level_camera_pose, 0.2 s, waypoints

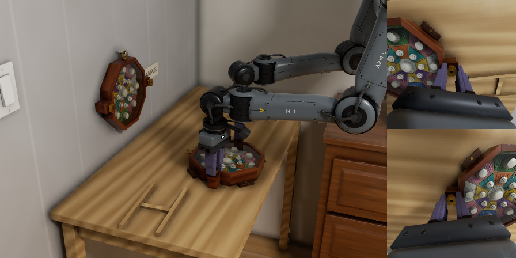R 153 658 1405, 0 100 0, -15 0 -99, 23. L 60 658 1166, 0 100 0, -59 0 -81, 23. Base. Camera 719, 0 42 91, 100 0 0
R538664601500600500485500401023 L515664541500600500441500419023 B500500500

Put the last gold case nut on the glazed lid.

R538665601500600500442500419000 L515665541500600500410500456000
